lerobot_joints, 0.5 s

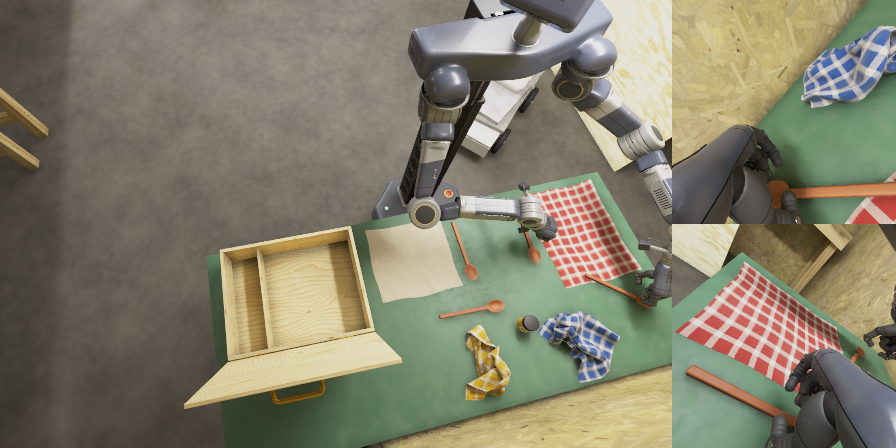R joints 16 53 -84 89 58 -57 -9, 404 107 896, 0 0 -100, 21 98 0, 17, tips 17 24 107, 17 69 108, 6 43 74, -10 40 66, -21 39 60. L joints 43 67 -73 47 75 -48 -22, 680 335 911, 3 -1 -100, -95 31 -3, 17, tips 17 -24 106, 17 -69 108, 6 -44 74, -10 -40 66, -22 -39 60. Torso joints 634. Base. Camera 684 -659 2060, -38 9 -92, 25 97 0
{"right_j1.pos": 16.0, "right_j2.pos": 52.7, "right_j3.pos": -84.4, "right_j4.pos": 89.1, "right_j5.pos": 57.8, "right_j6.pos": -56.9, "right_j7.pos": -9.3, "right_grip.pos": 18, "right_thumb_x.pos": 16.8, "right_thumb_y.pos": 23.8, "right_thumb_z.pos": 106.7, "right_index_x.pos": 17.1, "right_index_y.pos": 68.9, "right_index_z.pos": 107.8, "right_middle_x.pos": 6.0, "right_middle_y.pos": 43.3, "right_middle_z.pos": 74.0, "right_ring_x.pos": -10.3, "right_ring_y.pos": 40.0, "right_ring_z.pos": 66.2, "right_little_x.pos": -21.3, "right_little_y.pos": 39.2, "right_little_z.pos": 59.9, "left_j1.pos": 42.8, "left_j2.pos": 66.6, "left_j3.pos": -73.1, "left_j4.pos": 46.7, "left_j5.pos": 75.3, "left_j6.pos": -48.4, "left_j7.pos": -22.2, "left_grip.pos": 18, "left_thumb_x.pos": 17.3, "left_thumb_y.pos": -24.2, "left_thumb_z.pos": 106.4, "left_index_x.pos": 17.2, "left_index_y.pos": -69.0, "left_index_z.pos": 108.0, "left_middle_x.pos": 6.2, "left_middle_y.pos": -43.7, "left_middle_z.pos": 73.9, "left_ring_x.pos": -9.6, "left_ring_y.pos": -40.1, "left_ring_z.pos": 65.8, "left_little_x.pos": -21.6, "left_little_y.pos": -38.5, "left_little_z.pos": 60.0, "t1.pos": 634.3, "forward.pos": 0.0, "left.pos": 0.0, "turn_left.pos": 0.0}

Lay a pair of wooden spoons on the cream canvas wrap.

{"right_j1.pos": 16.1, "right_j2.pos": 52.5, "right_j3.pos": -84.6, "right_j4.pos": 88.6, "right_j5.pos": 58.2, "right_j6.pos": -56.7, "right_j7.pos": -10.3, "right_grip.pos": 14, "right_thumb_x.pos": 17.2, "right_thumb_y.pos": 27.2, "right_thumb_z.pos": 105.2, "right_index_x.pos": 17.7, "right_index_y.pos": 63.5, "right_index_z.pos": 106.3, "right_middle_x.pos": 6.0, "right_middle_y.pos": 43.2, "right_middle_z.pos": 72.9, "right_ring_x.pos": -10.3, "right_ring_y.pos": 40.1, "right_ring_z.pos": 65.3, "right_little_x.pos": -21.2, "right_little_y.pos": 39.3, "right_little_z.pos": 58.8, "left_j1.pos": 40.6, "left_j2.pos": 66.2, "left_j3.pos": -69.7, "left_j4.pos": 41.1, "left_j5.pos": 81.9, "left_j6.pos": -52.1, "left_j7.pos": -37.8, "left_grip.pos": 14, "left_thumb_x.pos": 17.3, "left_thumb_y.pos": -26.6, "left_thumb_z.pos": 106.3, "left_index_x.pos": 17.6, "left_index_y.pos": -65.5, "left_index_z.pos": 107.1, "left_middle_x.pos": 6.2, "left_middle_y.pos": -43.8, "left_middle_z.pos": 73.9, "left_ring_x.pos": -9.6, "left_ring_y.pos": -40.2, "left_ring_z.pos": 65.7, "left_little_x.pos": -21.1, "left_little_y.pos": -39.1, "left_little_z.pos": 59.5, "t1.pos": 634.3, "forward.pos": 0.1, "left.pos": -0.3, "turn_left.pos": 0.0}
